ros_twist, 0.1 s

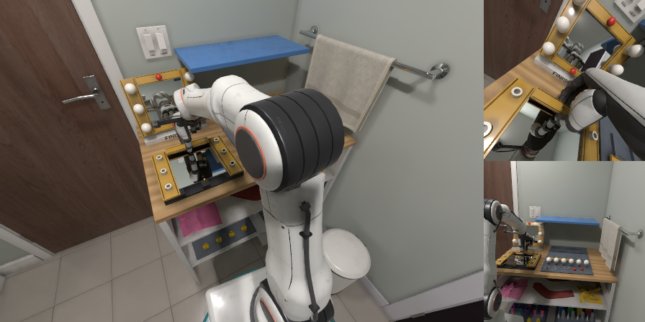R 691 132 52, 2 2 -100, 99 12 2, 29, tips 21 40 177, 33 90 179, 9 91 178, -14 61 79, -31 59 72. Base. Head -20 45. Camera 18 129 584, 67 -24 -71, -34 -94 0

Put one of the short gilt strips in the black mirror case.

twist: {linear: {x: 0.000, y: 0.000, z: 0.000}, angular: {x: 0.00, y: 0.00, z: 0.00}}
gripper: {position: 0.027}
thumb: {thumb_x: -0.005, thumb_y: -0.041, thumb_z: 0.006}
index: {index_x: 0.001, index_y: 0.025, index_z: 0.005}
middle: {middle_x: 0.000, middle_y: 0.016, middle_z: 0.005}
ring: {ring_x: 0.000, ring_y: 0.000, ring_z: 0.000}
little: {little_x: 0.000, little_y: 0.000, little_z: 0.000}
cmd_vel: {linear: {x: 0.000, y: 0.000}, angular: {z: 0.00}}
head: {pan: 0.00, tilt: 0.00}
